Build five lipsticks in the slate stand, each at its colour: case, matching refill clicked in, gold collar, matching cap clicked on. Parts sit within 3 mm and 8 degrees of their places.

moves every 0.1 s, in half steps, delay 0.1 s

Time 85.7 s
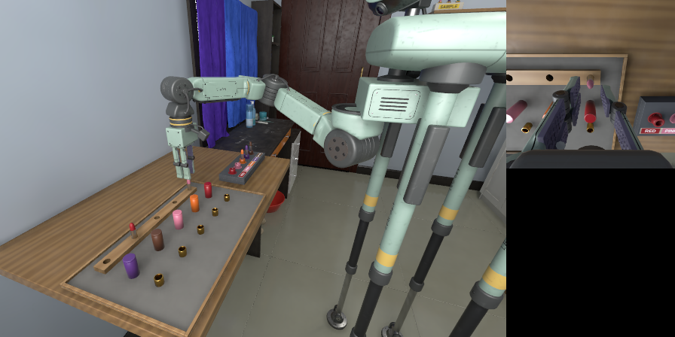C524 R452581420500600500533500594030e522526478

R500538500
R500544500
R500542500
R500530500
R502516500
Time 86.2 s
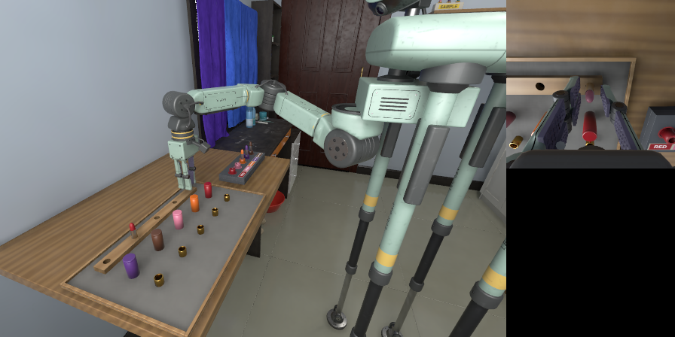C524 R452591420500600500533500594030e521531479

hold
R500500500
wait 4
R500498500
hold
hold
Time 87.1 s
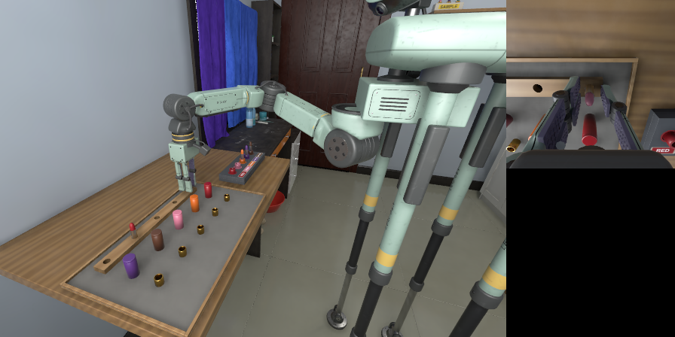C524 R453592420500600500533500594030e521532479

hold
R500500500500500500477
hold
hold
hold
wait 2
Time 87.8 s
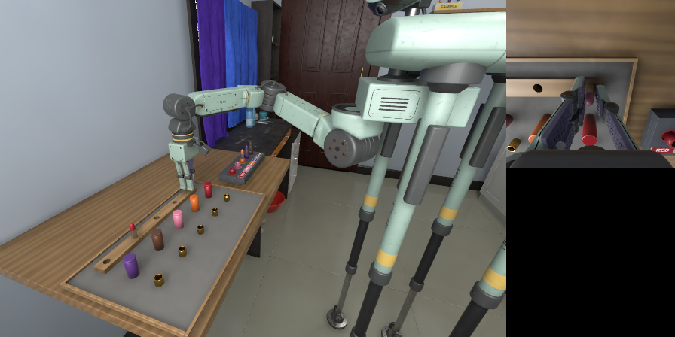C524 R453592420500600500533500594011e521532479

hold
hold
hold
hold
R500492500
R500478500
